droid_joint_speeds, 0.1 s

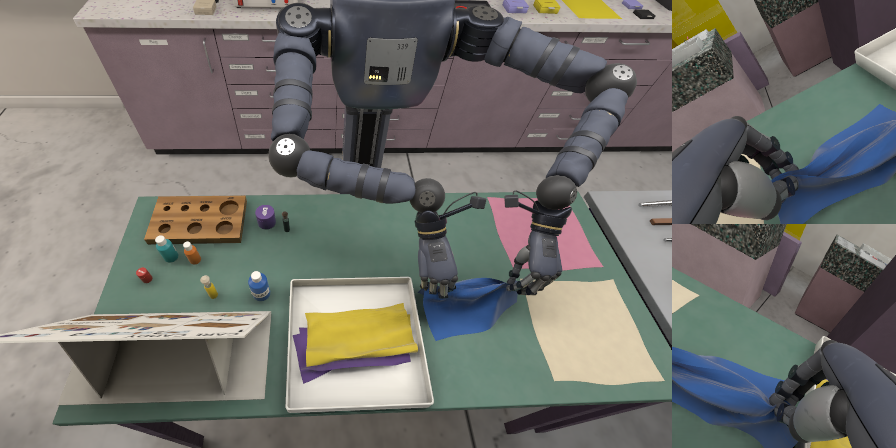R joints 68 8 -82 80 30 -67 82, 620 92 90, 8 23 -97, 100 -1 8, 0, tips 12 46 122, 21 53 126, 4 56 126, -13 47 121, -28 49 109. L joints 85 57 -105 96 54 -35 64, 618 254 90, 7 -22 -97, -100 1 -7, 0, tips 18 -45 122, 23 -58 126, 4 -57 125, -12 -51 122, -28 -53 109. Torso joints 741. Base. Camera 978 -198 826, -59 6 -80, 6 100 3

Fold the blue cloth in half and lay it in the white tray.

[0.13, 0.06, 0.07, 0.29, 0.17, -0.38, -0.05, 1.00, 0.000, 0.000, 0.000, 0.000, 0.000, 0.000, 0.000, 0.000, 0.000, 0.000, 0.000, 0.000, 0.000, 0.000, 0.000, 0.20, 0.13, 0.05, 0.24, 0.21, -0.29, -0.11, 1.00, 0.000, 0.000, 0.000, 0.000, 0.000, 0.000, 0.000, 0.000, 0.000, 0.000, 0.000, 0.000, 0.000, 0.000, 0.000, 0.000, 0.000, 0.000, 0.00]
